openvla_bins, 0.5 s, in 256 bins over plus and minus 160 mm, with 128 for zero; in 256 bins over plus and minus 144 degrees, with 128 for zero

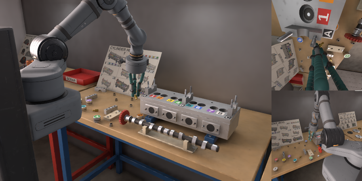R -3 14 1231, -3 84 54, 22 53 -82, 16. Base. Camera 1359, 0 -94 -34

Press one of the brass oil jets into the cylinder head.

161 59 100 157 145 135 17 128 128 128
